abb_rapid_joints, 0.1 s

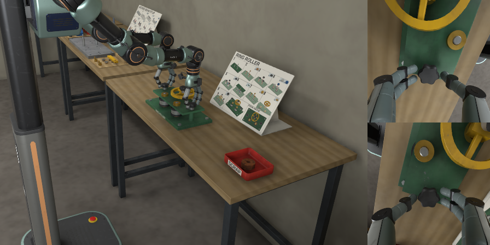R joints 38 -11 45 -9 -83 -17, 598 -133 963, 0 0 -100, 91 42 0, 46, tips 0 -32 146, 12 31 147, -12 31 147. L joints 37 -9 48 -8 -85 17, 594 147 965, -1 0 -100, -98 -19 1, 45, tips 0 32 145, 12 -30 147, -12 -31 147. Torso joints 945. Base. Camera -240 -1551 1687, 44 78 -45, 88 -48 3
T_ROB_R: MoveAbsJ [37.9,-10.8,45.1,-8.8,-83.4,-17.0], vmax, fine, tool0;
T_ROB_R: g_MoveTo 45.9;
T_ROB_R: Set_thumb [0.0,-32.0,145.5];
T_ROB_R: Set_index [11.5,30.8,146.6];
T_ROB_R: Set_middle [-11.5,31.2,146.8];
T_ROB_L: MoveAbsJ [36.6,-9.5,48.0,-7.8,-85.2,17.1], vmax, fine, tool0;
T_ROB_L: g_MoveTo 45.3;
T_ROB_L: Set_thumb [0.0,31.9,145.4];
T_ROB_L: Set_index [11.5,-30.5,146.8];
T_ROB_L: Set_middle [-11.5,-30.6,146.6];
Set_torso [945.0];
Set_base [0.0,0.0,0.0];

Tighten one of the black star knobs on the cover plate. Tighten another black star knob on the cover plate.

T_ROB_R: MoveAbsJ [37.7,-10.8,45.6,-8.8,-83.8,-43.9], vmax, fine, tool0;
T_ROB_R: Set_thumb [0.0,-32.3,145.5];
T_ROB_R: Set_middle [-11.5,31.3,146.8];
T_ROB_L: MoveAbsJ [36.3,-9.6,48.4,-7.9,-85.2,43.9], vmax, fine, tool0;
T_ROB_L: g_MoveTo 45.7;
T_ROB_L: Set_thumb [0.0,32.5,145.4];
T_ROB_L: Set_index [11.5,-30.6,146.7];
T_ROB_L: Set_middle [-11.5,-30.5,146.5];
Set_base [-0.1,0.1,0.0];
